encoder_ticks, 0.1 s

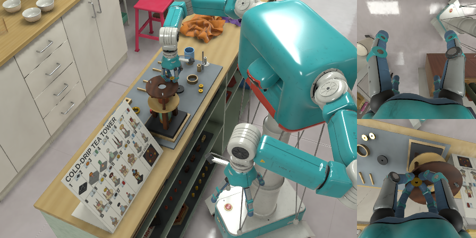R joints 48 66 -47 123 79 -95 52, 372 -289 1065, 0 0 -100, 98 18 0, 17, tips 0 -15 122, 15 0 122, 0 15 122, -15 0 122. L joints 58 82 -38 108 98 -105 131, 405 398 1213, 0 0 -100, 0 -100 0, 126, tips 0 73 123, 73 0 123, 0 -73 123, -73 0 123. Torso joints 597. Base. Camera 710 884 2118, -20 -65 -73, -94 34 -5
2590,2798,1512,3447,2952,964,2641,17,0,-15,122,15,0,122,0,15,122,-15,0,122,2712,2978,1621,3280,3167,851,3544,126,0,73,123,73,0,123,0,-73,123,-73,0,123,597,0,0,2048

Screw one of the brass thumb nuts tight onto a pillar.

2586,2799,1518,3452,2949,963,2705,2,0,3,111,-11,0,105,0,-12,104,12,0,104,2711,2978,1621,3281,3167,852,3544,126,0,73,123,73,0,123,0,-73,123,-73,0,123,597,0,0,2048
